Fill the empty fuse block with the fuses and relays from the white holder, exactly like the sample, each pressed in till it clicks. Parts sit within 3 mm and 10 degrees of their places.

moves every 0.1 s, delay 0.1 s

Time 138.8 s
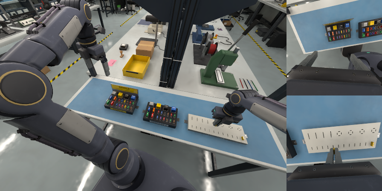C549 R598642323500600500597499474004e606552252 L443580360500600500586500449110e440535283

R443500520
R445499519
R444499520
R444499520
R444500520
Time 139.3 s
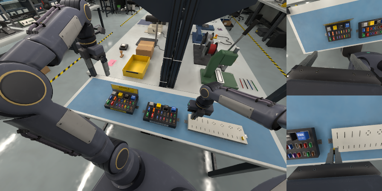C549 R568642333500600500597500474004e597554266 L443580360500600500586500449110e440535283

R444501519e475510532
R447505518
R452511517
R462515513
R475517508
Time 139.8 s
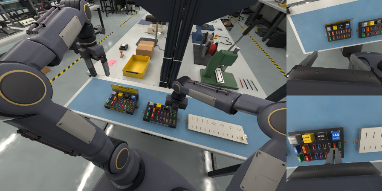C549 R538646343500600499597499474004e580560285 L444581360500600500586500449110e440535283

R488514503
hold
hold
R501499499
hold
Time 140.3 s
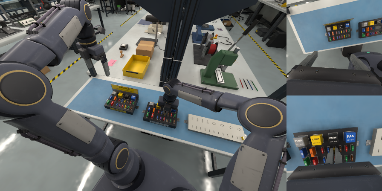C549 R534651345500600500597500474004e578562287 L444581360500600500586500449110e440535283

hold
R500503499
R500507499
R501512499
R500515499
R500514498
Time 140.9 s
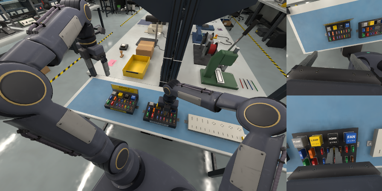C549 R534652345500600500597500474004e578563288 L444581360500600500586500449110e440535283

hold
hold
R500504499
R500500499500500500510
R500499499500500500508
hold
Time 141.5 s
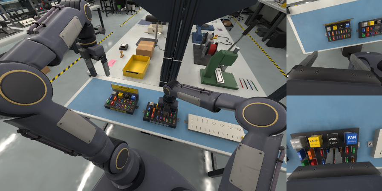C549 R534653345500600500597500474004e577563289 L444581360500600500586500449110e440535283

hold
hold
R500499498
R501497498
R502488498
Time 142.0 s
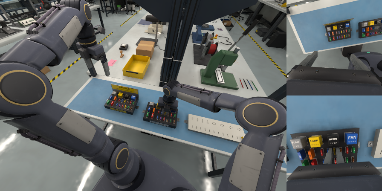C549 R534653345500600500597500474012e577563288 L444581360500600500586500449110e440535283

R506478497
R520473492e516489483
R537474485
R549482481
R554490479
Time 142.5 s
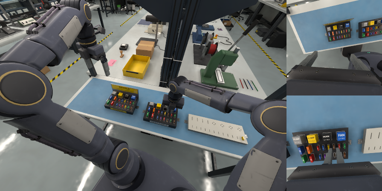C549 R544643342500600500597500474012e586557278 L444580360500600500586500449110e440535283

R556497479
R556499479
R555500479e526496470
R556499478
R557499478
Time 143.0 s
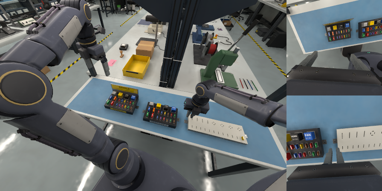C549 R573641332500600500597500474012e600553262 L444581360500600500586500449110e440535283

R555499479
R555500479
R556500479500500500500
R555500479
R556499479e514504478
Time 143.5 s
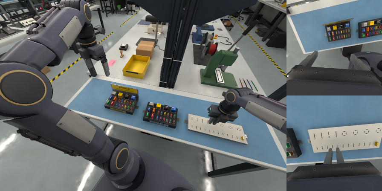C549 R598641323500600500597500474012e606552251 L443581360500600500586500449110e440535283

R556499479e513506480
R556501479e512507483
R555505479
R551511480
R543522483
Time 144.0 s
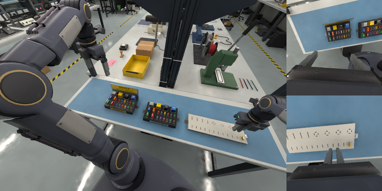C549 R630643312500600500597500474012e614556241 L443580360500600500586500449110e440535283

R530531488
R515532494
R505525498
R499514499
hold
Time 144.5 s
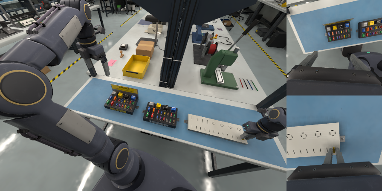C549 R641656309500600500597500475012e619562242 L443580360500600500586500449110e440535283

hold
hold
R500499500500500500488
hold
hold
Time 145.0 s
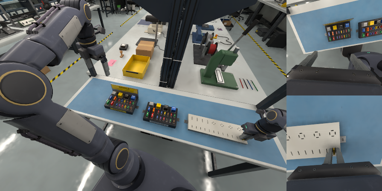C549 R641657309500600500597500474012e619562242 L443580360500600500586500449110e440535283

R499499499
hold
hold
R500493499
R500482499
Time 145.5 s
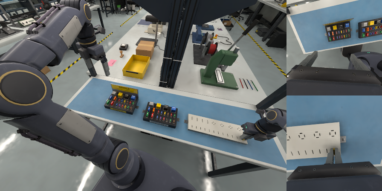C549 R641656308500600500597500474004e618562242 L443580360500600500586500449110e440535283

R490472502
R474468506e488485495
R458473510
R448482513
R443491514
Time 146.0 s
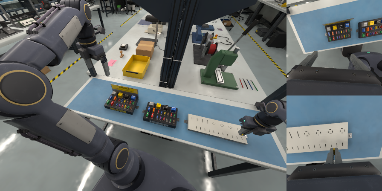C549 R629644311500600500597500474004e614556240 L443580360500600500586500449110e440535283

R441497514
R441499514
R442499514
R441499515e490498519
R443499514e491500521
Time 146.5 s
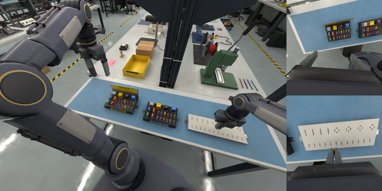C549 R596643319500600500597500474004e605551249 L444581360500600500586500449110e440535283

R442500514
R442499514
R442500514
R441499514
R443500513
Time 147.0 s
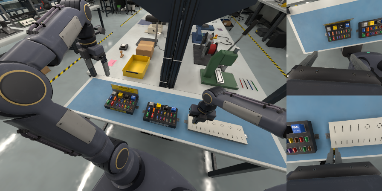C549 R569643326500600500597500474004e599551259 L443581360500600500586500449110e440535283

R443501514e479507531
R445505514
R450510512
R460515508
R474517505
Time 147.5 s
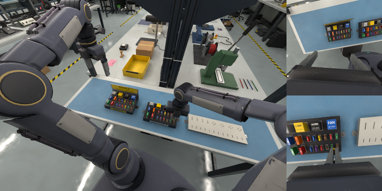C549 R541646332500600500597500474004e587554275 L444581360500600500586500449110e440535283

R487514502
R496507500
hold
hold
R501499499
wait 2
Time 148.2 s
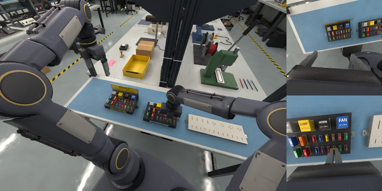C549 R536651333500600500597500474004e582557281 L444581360500600500586500449110e440535283

R501499499
hold
R501500499
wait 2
R500503499
R500507499
R500512499
R501515499
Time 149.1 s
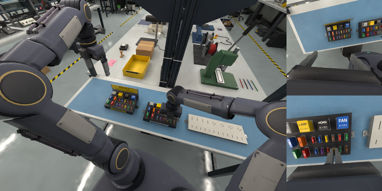C549 R536652334500600500597500474004e582557281 L444581360500600500586500449110e440535283

R501514499
hold
R501510498
hold
R501509498
R501505498
R501500499500500500510
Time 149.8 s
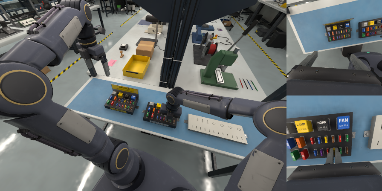C549 R536654334500600500597500474004e582558282 L444581360500600500586500449110e440535283

R501499499500500500508
hold
hold
hold
hold
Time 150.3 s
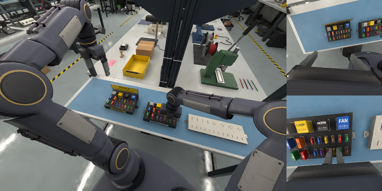C549 R536654334500600500597500474012e582558282 L444581360500600500586500449110e440535283

R500497498
R500488498
R501475498e504494491
R506460497
R513452495500500500540
R525451490500500500540
